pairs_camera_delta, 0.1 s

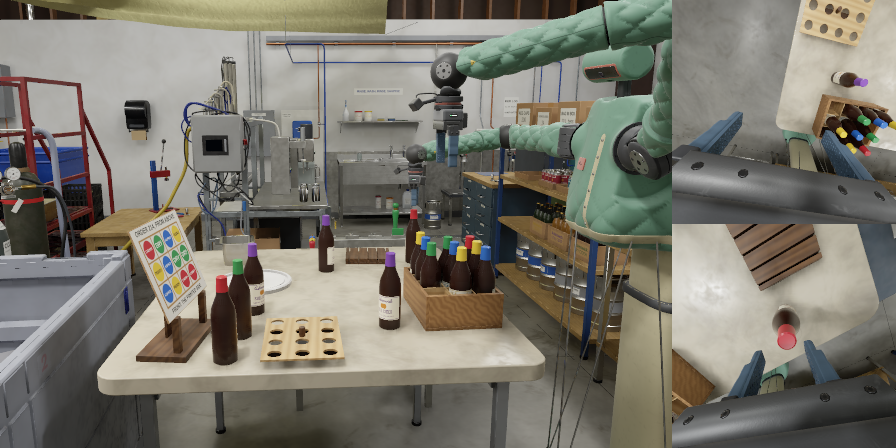R 344 -96 2404, 1 98 20, 26 -19 95, 55. L 269 -157 1347, 1 98 20, -4 -20 98, 110. Base. Camera 667, -1 -98 -20

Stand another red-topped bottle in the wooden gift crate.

R: position x=-1 y=-1 z=+5 rotation rx=+0.3 ry=+0.0 rz=+0.1 | L: position x=+0 y=+1 z=-1 rotation rx=+0.1 ry=+0.0 rz=+0.0 | base forward=+0 left=+0 turn_left=+0.0
